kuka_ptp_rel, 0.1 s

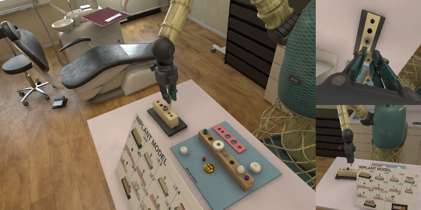R joints 146 17 22 105 -33 -52 114, 724 -165 165, -1 1 -100, -99 -13 1, 19. Torso joints 585. Base. Camera 982 545 794, -20 -72 -66, -92 37 -12

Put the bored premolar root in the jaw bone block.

PTP_REL {A1 -0.37, A2 0.99, A3 -0.50, A4 -1.02, A5 -0.87, A6 -1.01, A7 -1.22}
GRIP(9.1)
SET_torso({t1 -2.0})
